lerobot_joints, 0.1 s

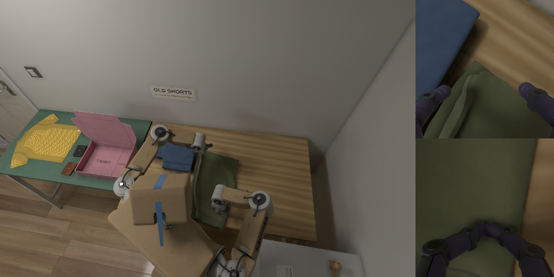R joints 91 -5 -112 105 -69 -16 -94, 306 -33 818, 15 6 -99, 38 -92 0, 0, tips 0 -4 144, 0 6 145. L joints 100 19 -115 83 -73 -20 -57, 538 280 901, 42 29 -86, 81 -55 22, 81, tips 0 49 146, 0 -49 147. Torso joints 495. Base. Camera -75 -302 2144, 45 39 -80, 61 -79 -5
{"right_j1.pos": 90.6, "right_j2.pos": -5.0, "right_j3.pos": -111.7, "right_j4.pos": 104.6, "right_j5.pos": -68.5, "right_j6.pos": -15.8, "right_j7.pos": -93.8, "right_grip.pos": 0, "right_thumb_x.pos": 0.0, "right_thumb_y.pos": -3.9, "right_thumb_z.pos": 144.1, "right_index_x.pos": 0.0, "right_index_y.pos": 5.6, "right_index_z.pos": 145.4, "left_j1.pos": 99.7, "left_j2.pos": 18.8, "left_j3.pos": -114.8, "left_j4.pos": 82.6, "left_j5.pos": -73.4, "left_j6.pos": -19.8, "left_j7.pos": -56.5, "left_grip.pos": 64, "left_thumb_x.pos": 0.0, "left_thumb_y.pos": 48.8, "left_thumb_z.pos": 145.7, "left_index_x.pos": 0.0, "left_index_y.pos": -48.5, "left_index_z.pos": 146.9, "t1.pos": 495.3, "forward.pos": 0.0, "left.pos": 0.0, "turn_left.pos": 0.0}

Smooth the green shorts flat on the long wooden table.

{"right_j1.pos": 90.5, "right_j2.pos": -5.0, "right_j3.pos": -111.8, "right_j4.pos": 104.5, "right_j5.pos": -68.4, "right_j6.pos": -15.9, "right_j7.pos": -94.0, "right_grip.pos": 0, "right_thumb_x.pos": 0.0, "right_thumb_y.pos": 23.1, "right_thumb_z.pos": 126.1, "right_index_x.pos": 0.0, "right_index_y.pos": -34.4, "right_index_z.pos": 114.4, "left_j1.pos": 100.9, "left_j2.pos": 19.0, "left_j3.pos": -115.2, "left_j4.pos": 83.1, "left_j5.pos": -72.6, "left_j6.pos": -15.2, "left_j7.pos": -49.5, "left_grip.pos": 64, "left_thumb_x.pos": 0.0, "left_thumb_y.pos": 48.5, "left_thumb_z.pos": 145.7, "left_index_x.pos": 0.0, "left_index_y.pos": -48.4, "left_index_z.pos": 147.0, "t1.pos": 495.3, "forward.pos": 0.0, "left.pos": 0.0, "turn_left.pos": 0.0}
